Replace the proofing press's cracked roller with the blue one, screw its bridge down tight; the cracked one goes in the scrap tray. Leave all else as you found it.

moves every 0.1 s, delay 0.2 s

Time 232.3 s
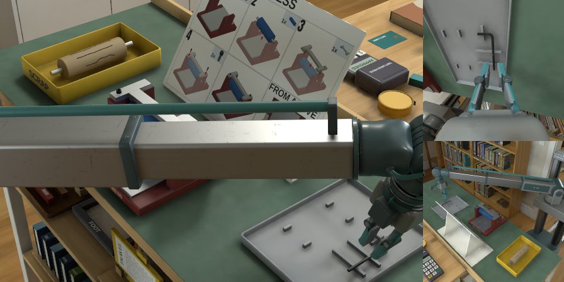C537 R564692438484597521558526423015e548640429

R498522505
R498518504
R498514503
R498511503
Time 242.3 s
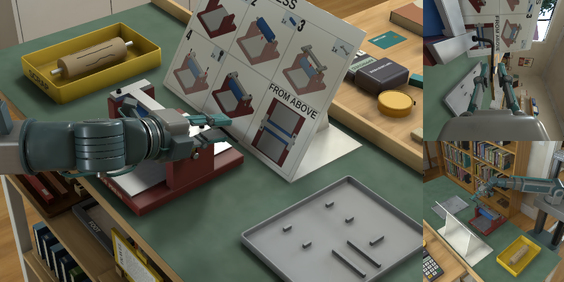C537 R504669480576529559523404517020e436655449

R503498501495498513500
R504499500493498519500
R504501499493498521500
R503503498492499522500
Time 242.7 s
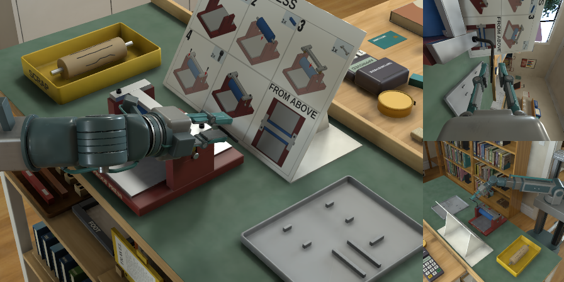C537 R504669480573534559528406520020e438652449

R503503498492499522500
R502502499490498521500
R502501499489498519500
R502500500487497518500
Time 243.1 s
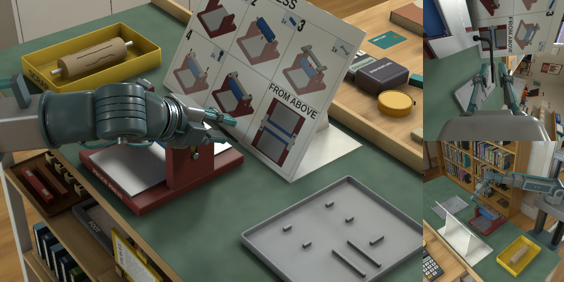C537 R505669480561556556549417528020e446643450

R502500500487497517500
R502500500486497518500
R502500500486497518500
R502500500486497518500
